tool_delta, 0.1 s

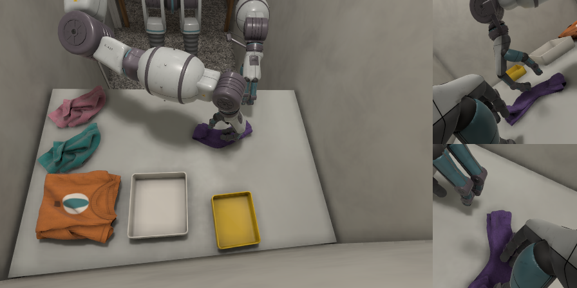R 108 760 414, -45 89 9, 87 46 -20, 41, tips 21 27 153, 30 89 154, 6 88 155. L 213 748 567, 2 93 -37, -4 37 93, 42, tips 21 -27 153, 30 -89 155, 6 -89 155. Base. Camera 822, 12 90 42, 99 -13 0

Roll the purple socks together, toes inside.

R499487500486501501501t500499500i500500500m500500500 L500500500500500500501t500500500 B500500500
